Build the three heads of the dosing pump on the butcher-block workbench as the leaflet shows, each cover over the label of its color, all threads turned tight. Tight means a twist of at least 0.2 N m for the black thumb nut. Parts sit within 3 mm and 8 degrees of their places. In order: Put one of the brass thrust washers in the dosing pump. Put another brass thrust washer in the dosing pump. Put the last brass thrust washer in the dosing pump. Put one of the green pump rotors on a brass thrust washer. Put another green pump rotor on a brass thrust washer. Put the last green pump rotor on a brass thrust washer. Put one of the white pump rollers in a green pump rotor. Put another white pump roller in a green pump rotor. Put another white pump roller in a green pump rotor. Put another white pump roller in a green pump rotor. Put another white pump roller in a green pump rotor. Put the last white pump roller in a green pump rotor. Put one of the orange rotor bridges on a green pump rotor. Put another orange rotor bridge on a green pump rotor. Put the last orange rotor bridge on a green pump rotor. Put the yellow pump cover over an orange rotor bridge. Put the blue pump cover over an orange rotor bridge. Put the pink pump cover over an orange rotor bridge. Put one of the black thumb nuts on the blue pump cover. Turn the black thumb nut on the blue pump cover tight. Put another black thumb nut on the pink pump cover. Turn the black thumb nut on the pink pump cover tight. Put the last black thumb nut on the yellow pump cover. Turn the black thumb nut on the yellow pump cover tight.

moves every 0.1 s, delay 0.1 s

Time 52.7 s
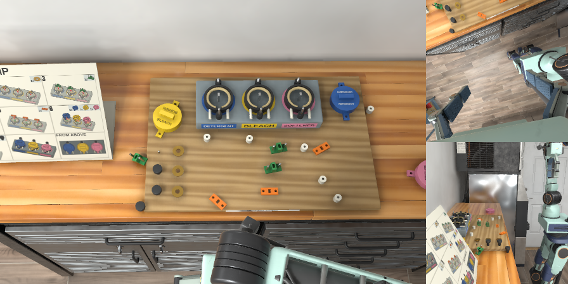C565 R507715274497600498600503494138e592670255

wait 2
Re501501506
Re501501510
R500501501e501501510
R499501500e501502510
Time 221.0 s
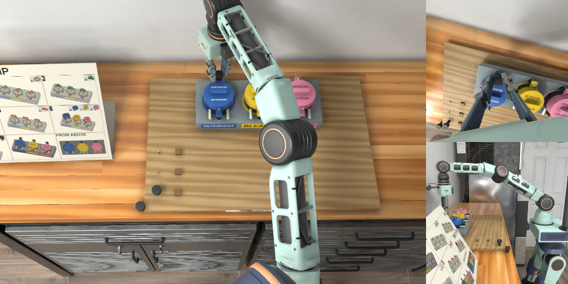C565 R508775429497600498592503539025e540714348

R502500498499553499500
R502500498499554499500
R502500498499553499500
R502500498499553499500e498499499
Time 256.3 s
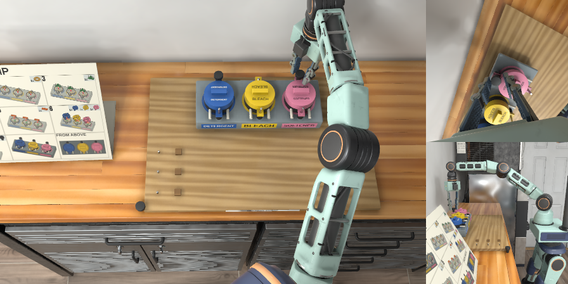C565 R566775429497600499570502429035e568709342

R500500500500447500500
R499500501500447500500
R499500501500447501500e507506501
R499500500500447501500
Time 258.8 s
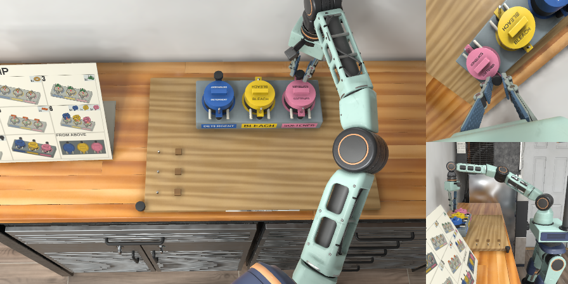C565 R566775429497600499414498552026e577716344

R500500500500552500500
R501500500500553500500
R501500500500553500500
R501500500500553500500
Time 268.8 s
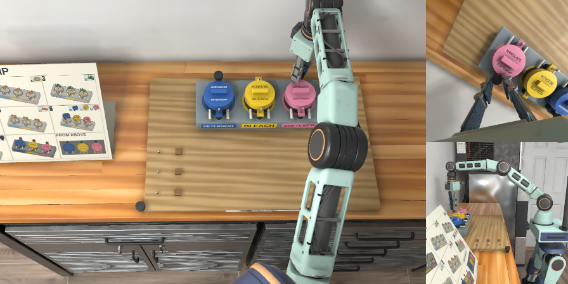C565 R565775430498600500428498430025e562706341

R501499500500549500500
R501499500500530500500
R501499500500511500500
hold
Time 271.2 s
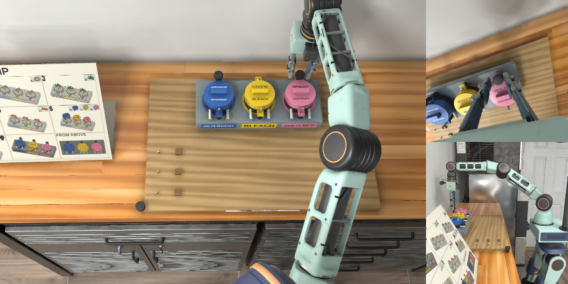C565 R565775430498600500600502504035e570709342

R500501501500447500500
R499500500500447500500
R499499500500447500500
R499500500500447500500
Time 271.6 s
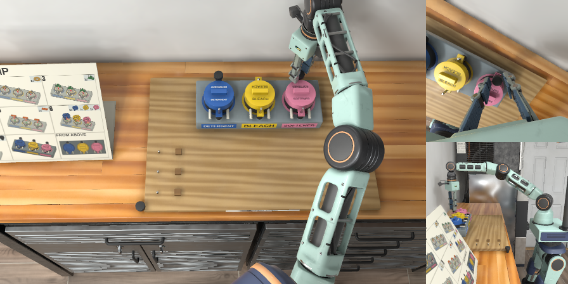C565 R565775430497600499566502575035e572712343

R500500500500447499500e506506501
R500500500500447499500
R500500500500447500500
R500500500500447500500
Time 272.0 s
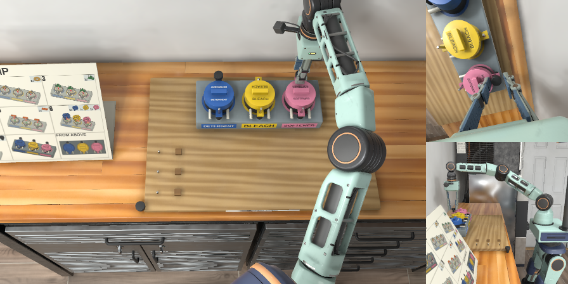C565 R565775430498600500491500600035e574714343

R500500500500447499500
R500500501500446499500
R499500501499451500500e503508503
R500500500499470500500
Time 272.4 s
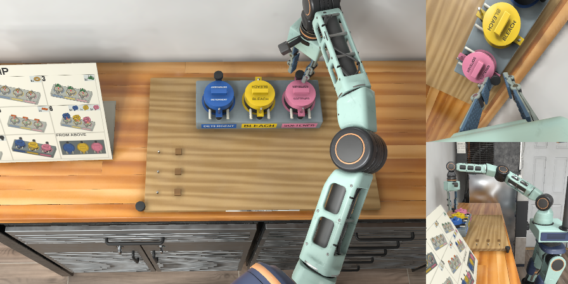C565 R565775430498600500422498562035e576715343

R500500500500490500500
hold
R500500500
R500501500500500500481
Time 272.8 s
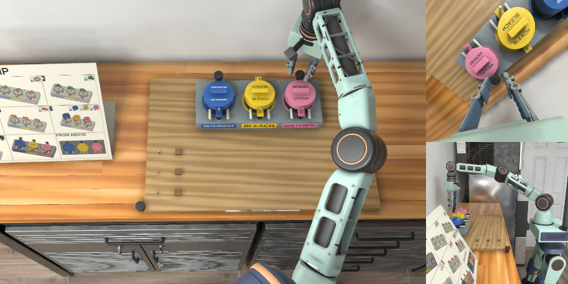C565 R565775430498600500412498548035e576716344

hold
hold
hold
R497499502500504500500
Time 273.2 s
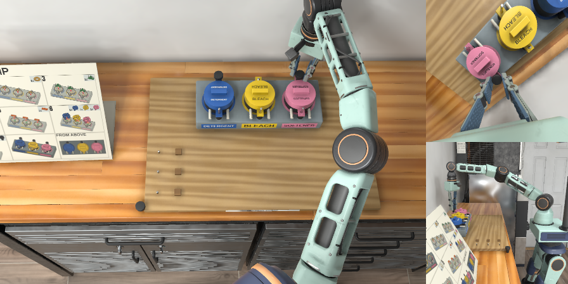C565 R566775429498600499412499548026e577716344

R497499502501522500500
R497499502501542500500
R497499502501552501500
R497499502501554501500
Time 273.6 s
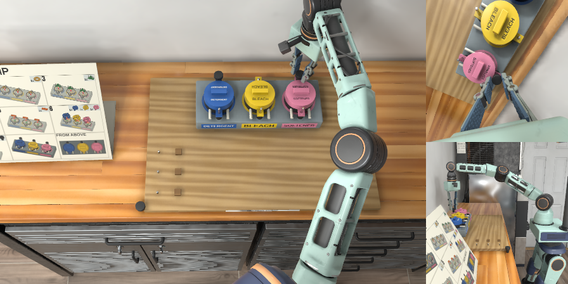C565 R566775429498600499440500580025e576716344

R497499502501554501500e497497499
R497499502501554501500
R497499502501554500500
R497499502502554500500
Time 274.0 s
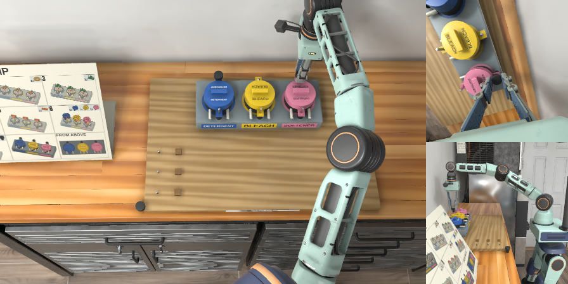C565 R566775429498600498517502599025e574714343

R497499502502553500500
R498499502502554500500e498496498
R498499502502554500500
R498499502502555500500
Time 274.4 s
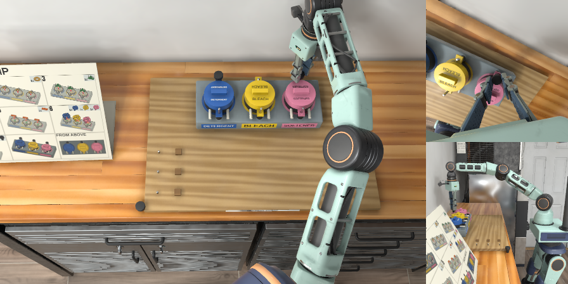C565 R565775429497600498583503556025e572712343

R498499502501555500500
R498499502501554500500
R499499502501554499500
R499499502501554499500
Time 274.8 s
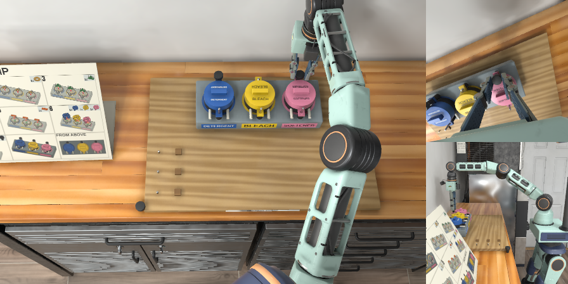C565 R565775429497600499598503478025e570710342

R499499502501555499500e496496499
R500499502501555499500
R500499502500554500500
R500499501500554500500
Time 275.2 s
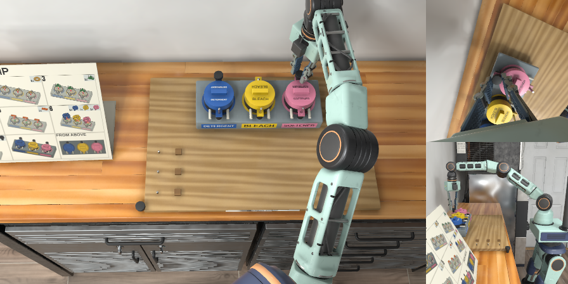C565 R565775429497600500551501414025e568708342

R500499501500554499500
R501499501500554499500
R501499501500553500500
R501499500500553500500
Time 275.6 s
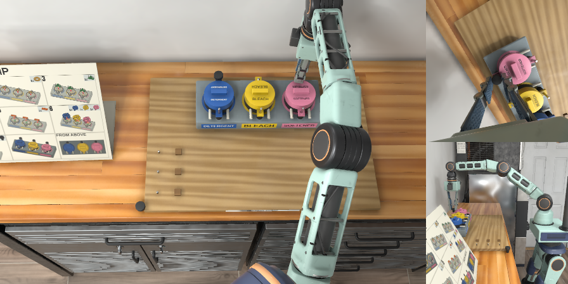C565 R565775430497600500472499404025e564707342

R501499500500554499500e495498500
R501499500500554499500
R501499500500554500500
R501499500500550500500
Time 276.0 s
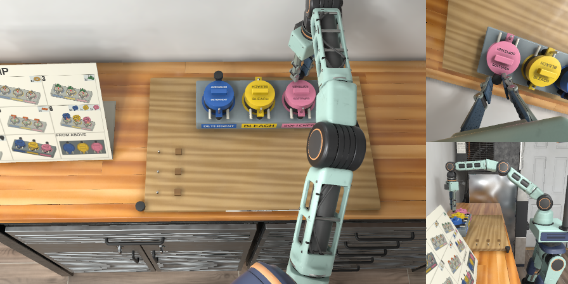C565 R565775430498600500411498455025e562706342

R501499499500530500500
R501499499500510500500
hold
hold
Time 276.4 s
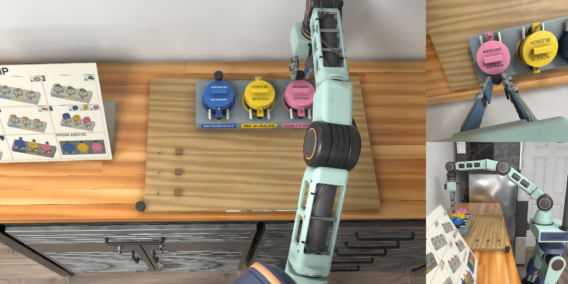C565 R565775430498600500400498491025e559706342

R501499499500500500510
hold
hold
R499500500500498500500
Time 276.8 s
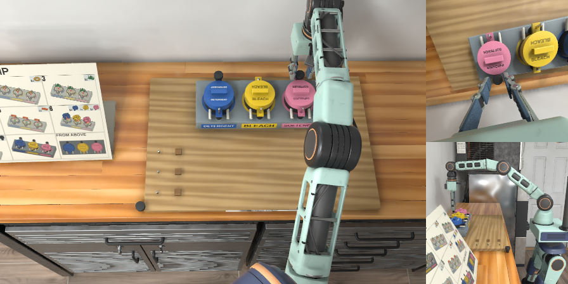C565 R565775430498600500400498491035e560705341

R499500501500493500500
R499500501500485500500
R500501500500470500500
R500501500500457500500
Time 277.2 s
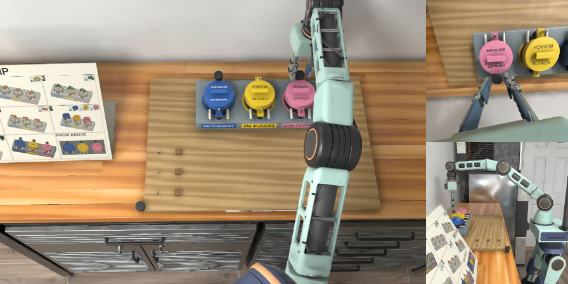C565 R565775430498600500403498474035e560706342

R500500500500450500500
R500500500500449500500e509503500
R500500500500449500500
R500500500500449500500
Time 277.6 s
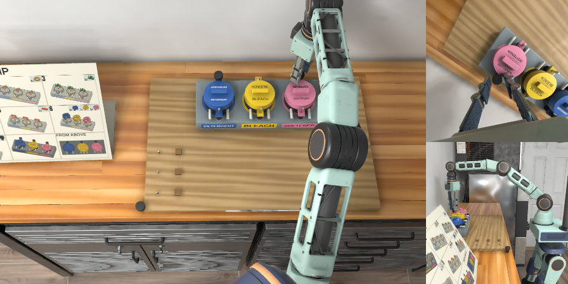C565 R565775430498600500447499415035e562706341

R499499500500449500500
R500500500500449500500
R500500500500450500500
R500500500500449500500e508504501
